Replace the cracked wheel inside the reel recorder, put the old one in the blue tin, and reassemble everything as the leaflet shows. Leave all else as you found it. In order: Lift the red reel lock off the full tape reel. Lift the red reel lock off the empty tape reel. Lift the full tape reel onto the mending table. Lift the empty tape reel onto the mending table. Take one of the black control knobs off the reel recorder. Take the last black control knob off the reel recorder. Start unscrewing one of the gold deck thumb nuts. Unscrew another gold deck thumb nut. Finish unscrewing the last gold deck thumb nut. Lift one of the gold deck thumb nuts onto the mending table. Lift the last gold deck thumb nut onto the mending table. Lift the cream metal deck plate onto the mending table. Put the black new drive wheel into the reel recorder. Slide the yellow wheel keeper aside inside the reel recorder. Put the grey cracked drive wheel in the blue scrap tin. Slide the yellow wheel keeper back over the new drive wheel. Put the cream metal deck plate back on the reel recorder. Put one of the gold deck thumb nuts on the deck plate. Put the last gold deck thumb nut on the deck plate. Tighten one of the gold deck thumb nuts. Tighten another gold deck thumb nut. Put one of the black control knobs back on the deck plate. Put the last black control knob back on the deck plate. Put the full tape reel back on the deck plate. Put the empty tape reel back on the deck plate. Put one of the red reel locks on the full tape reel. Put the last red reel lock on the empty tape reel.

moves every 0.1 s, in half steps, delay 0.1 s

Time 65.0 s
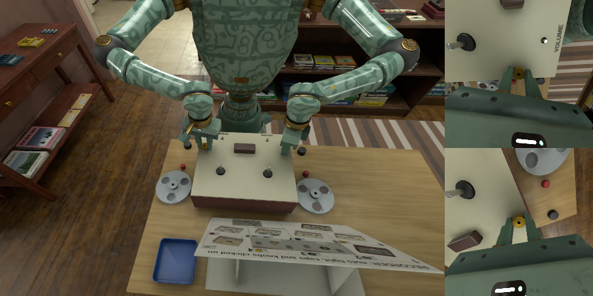C553 R483643356500600500401500512025e420575390 L550643351500600500521500598025e616577381

L502500500500496500500
hold
R500500500500492500500 L502500500500492500500
R500500500500454500500 L502500500500454500500
R500500500500412500500e499518506 L502500500500412500500
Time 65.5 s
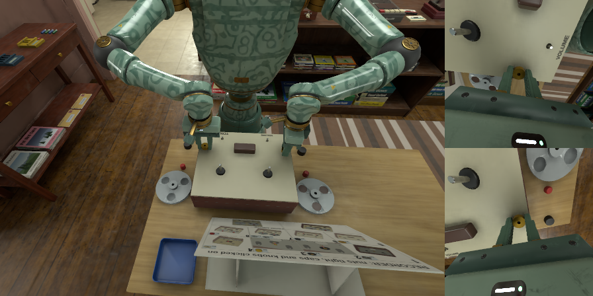C553 R483643356500600500400500500025e420576390 L550643351500600500510500599025e616576381

R500500500500394502500 L502500500500394500500
R500500500500390502500 L502500500502390500500
R500500500500390502500 L502500500502388502500
R500500500500390502500 L502500502502388502500e502494500
R500500500500390502500 L502500502502388500500
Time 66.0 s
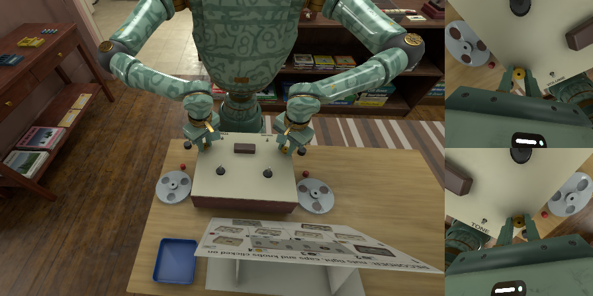C553 R483642356500600500447500415025e420580392 L550643351500600500422500562025e615573380

R500500500500390502500 L502500502502388500500
R500500500500390502500 L502500502502390502500
R500500500500390502500e503520507 L502500502502404502510
R500500500500390502500 L500500502500482500508
R500500500500390500500 L500498502500564500500
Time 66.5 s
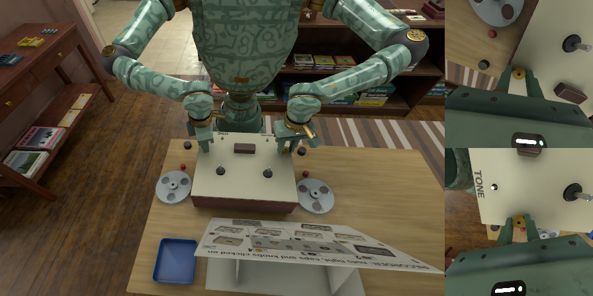C553 R483642356500600500546500411025e420584393 L551643351500600500403500476035e615571379

R500500500502390500500 L500500502500604500500
R500500500500390502500 L500500500500610500500
R500500500500388502500 L500500500500610500500
R500500500500388502500 L500498500498610500500
R500500500500390500500 L500498500498612500500
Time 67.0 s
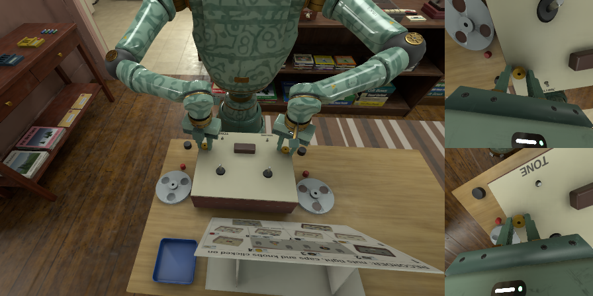C553 R483642356500600500600500496025e421587394 L550643351500600500425499566033e616574380

R500500500500406502510e505516507 L500500502500612498500
R500500500500482502508 L500500500498610498500
R500500500500566500500 L500500500498610500500
R500500500500604500500 L502500500500610500500
R500500500500610500500 L500498500500610500500
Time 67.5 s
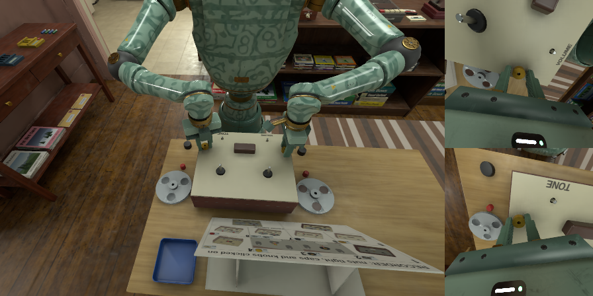C553 R483642356500600500599500511025e421587394 L550643351500600500520500598033e616577381

R500498500498610500500 L500500500498610500500
R500498502498612500500 L500500502498610500500
R500498502498612498500 L500498502498610498500
R500500500500610498500 L500500500498610498500
R500500500500610500500e499492496 L500500500500610500500
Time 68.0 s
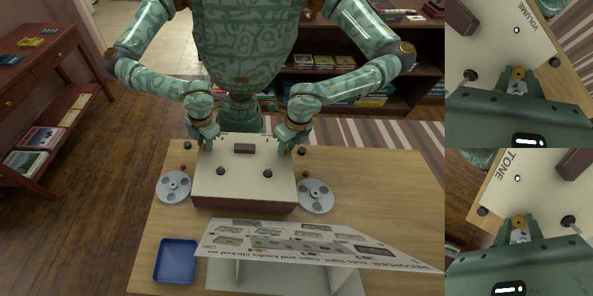C553 R483642356500600499559499419033e420583393 L550643351500600500595500532033e615581382

R500498500500610500500 L502500500500610500500
R500498502500610500500 L502498500498610500500
R500498502500610500500 L500498500498594500484
R500500502500610498500 L500500502500518500500
R500498500498610498500 L502500500500434500500
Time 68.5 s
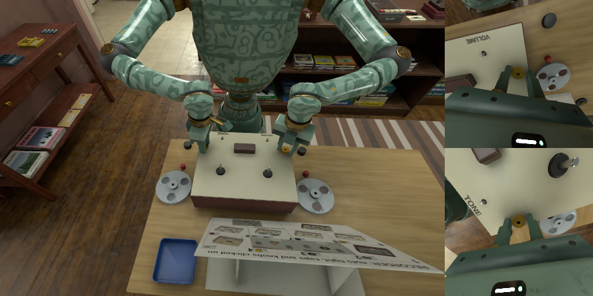C553 R483642356500600500460500408033e420580391 L550643351500600500583500445025e615583383

R500498500500610500500 L502500500500396500500
R502498500500610500500 L502500500500388500500
R502500500500610500500 L502500500500388500500
R502500502498610498500 L502500500502390500500
R500498502498610498500e498492500 L502500500502388502500
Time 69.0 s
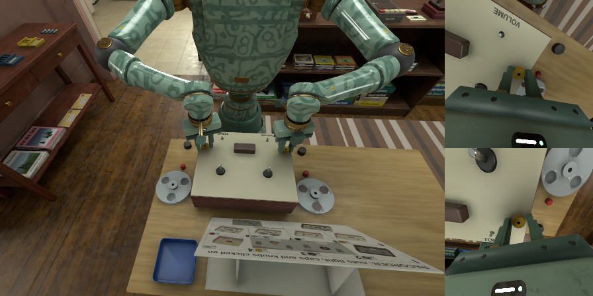C553 R483642356499600500402499479033e420576390 L550643351500600500596500527025e615580382

R500498500500594500484 L502500500500388502500
R500498500500518500500 L502500500500388500500
R500500500500434500500 L502500500500390500500
R500500502500396500500 L502500500500390500500
R500500502500390502500 L502500500500388500500e500494498
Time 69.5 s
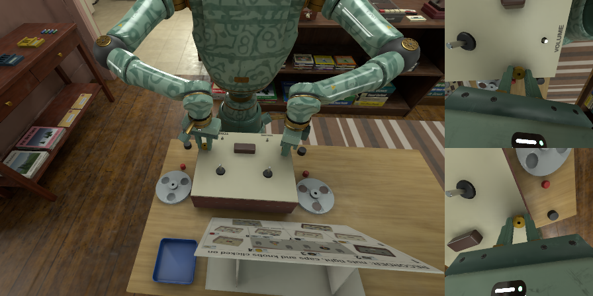C553 R483642356500600500400500504023e420576390 L550643351500600500515500599025e615576381

R500500502502390502500 L502500500500388500500
R500500502502388502500 L502500500500390502500
R500500502502390502500 L502500500500390502500
R498500500500390502500 L502500500502388500500
R498500500500390502500 L502500502502388500500
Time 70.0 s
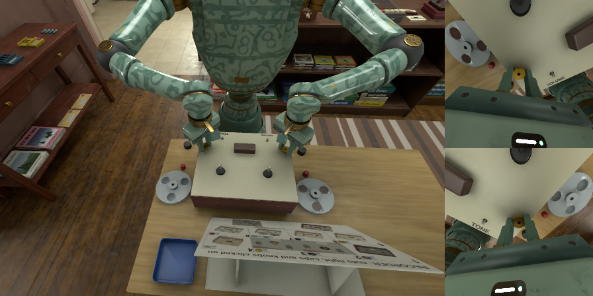C553 R483642356501600500446500416023e420580392 L550643351500600500422500562025e615573380

R498500500500390502500e503520505 L502500502502388502500
R498500500500390502500 L502500502502390502500
R498500500500390502500 L502500502500404500510
R498500500500390502500 L500500502500482500508
R498500500500390502500 L500498502500566500500
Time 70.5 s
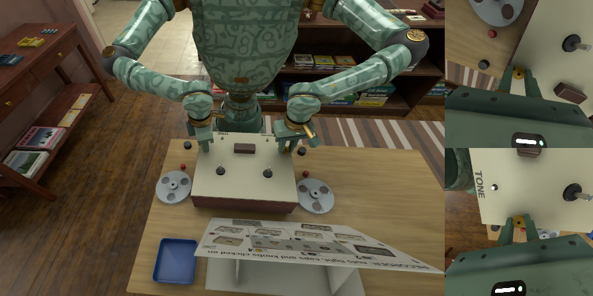C553 R483642356501600500546500411023e420584393 L550643351501600500403500476035e615571379

R498500500500388502500 L500498500500604500500
R498500500500388502500 L500500500500610500500
R498500500500390502500 L500500500500610500500
R498500500500390502500 L500500500500610500500
R500500500500390502500e507520507 L500498500498610498500
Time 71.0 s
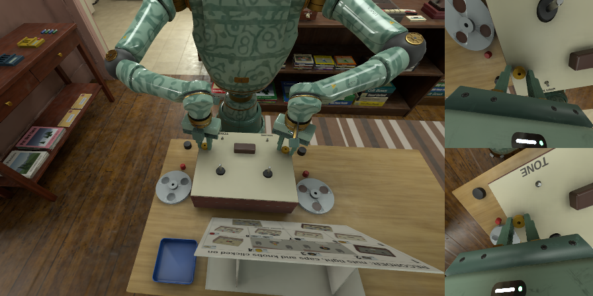C553 R483642356500600500600500496023e421587394 L550643351499600500425499566033e616574380

R500500498500406502510 L500500502498610498500
R500500498498482502500 L500500502500610500500
R500500500498564500500 L500500500500610500500
R500498502500604500500 L500500500498610500500
R500498502500612500500 L500498502498610500500
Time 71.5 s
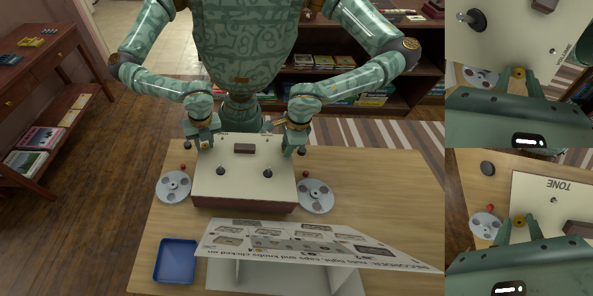C553 R483642356500600500599500512033e421588394 L550643351500600500520500598033e616578381

R500498500498612500500 L500498502498610498500
R500500502498610500500 L500500500498610498500
R500500502500610498500 L500500500500610500500
R500498500500610498500 L502500500500610500500
R500498500500610500500 L502498500498610500500
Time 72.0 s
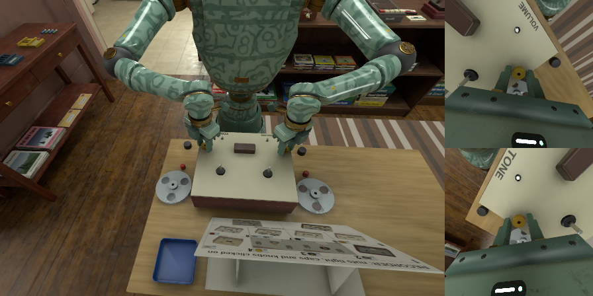C553 R483642356500600500559500419033e420583393 L550643351500600501595500532033e616581382

R502498502500602500500e501492496 L500498500498604500500
R500498502500564500500 L500500502500564500500
R500500500500522500500 L500500502500522500500
R500500500
hold
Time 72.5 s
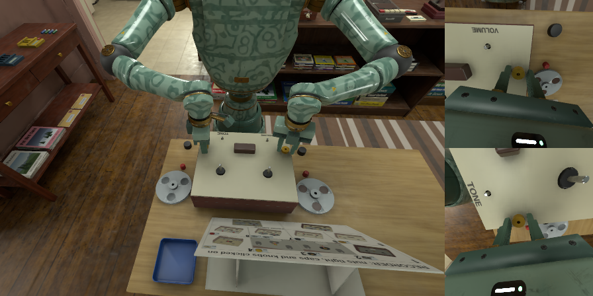C553 R483642356500600500503500400033e420582392 L550643351500600500596500472033e616582383

R500498502500508500500 L500498500500506500500
R500498502500546500500 L500498500500546500500
R500500500498588498500 L500500500498572500484
R500500500498606498500 L500500502500514500500
R500498500500610500500 L502500500500434500500
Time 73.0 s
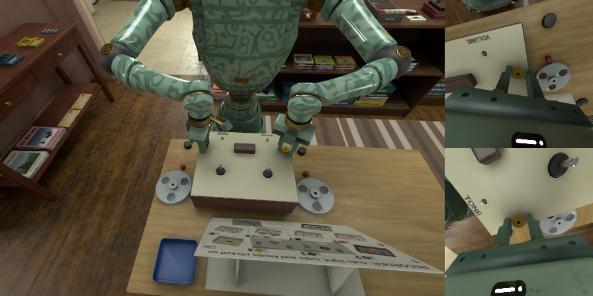C553 R483642356500600500460500409033e420580392 L550643351499600500583501445025e615583383

R502498500500610500500 L502500500500396500500
R502498502500610500500 L502500500500390500500
R500498502500610498500 L502500500500388500500
R500500500498610498500 L502500500502388500500
R500500500498610500500 L502500500502390500500
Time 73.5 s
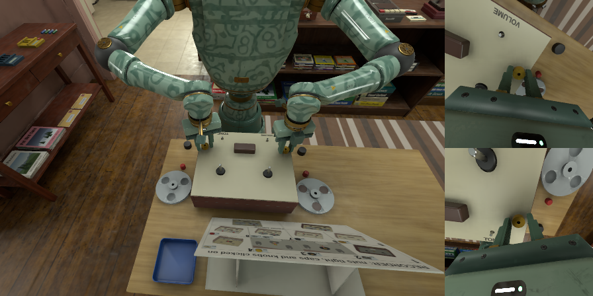C553 R483642356500600500401500489033e420575390 L550643351500600500593500537025e616580382

R502498502500594500484 L502500500500390500500
R502498500500518500500 L502500500500388500500
R500498500500436500500e499516506 L502500500500388502500
R500498500502396500500 L502500500500390502500
R500498500502388500500 L502500500500390500500
